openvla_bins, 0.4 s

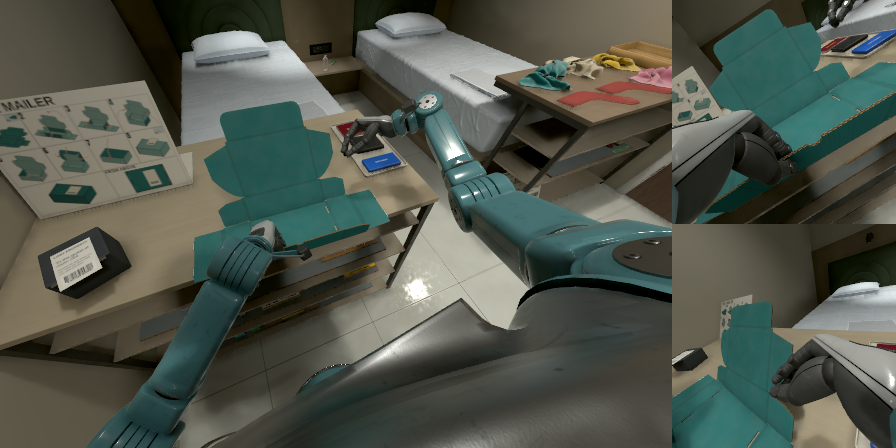R 32 -202 618, -65 75 14, -62 -63 46, 0, tips 15 39 125, 21 53 126, 4 54 126. L -132 63 545, 17 46 87, 40 77 -49, 0, tips 15 -37 124, 21 -49 125, 4 -51 124. Base. Head -27 53. Camera 529, 0 -60 -80

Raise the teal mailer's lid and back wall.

112 157 105 166 129 97 0 130 147 120 127 116 123 128 121 125 134 140 120 129 127 127 1 128 128 128 128 128 128 128 128 128 128 128 128 128 128
